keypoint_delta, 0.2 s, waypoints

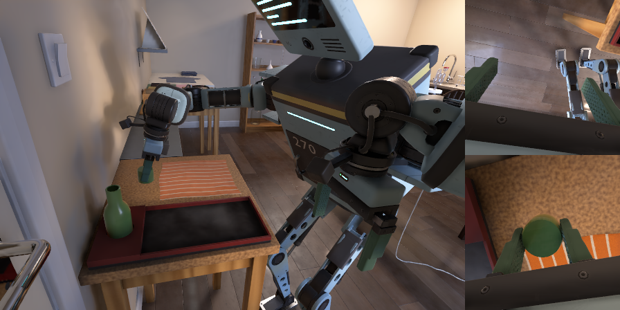R -241 371 634, -28 96 -8, -26 0 97, 45. L 192 271 303, 0 100 0, -24 0 97, 110. Base. Camera 440, 2 42 91, 100 -6 0

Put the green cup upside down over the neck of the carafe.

R501450485497500511502500492 L500500500 B500500500
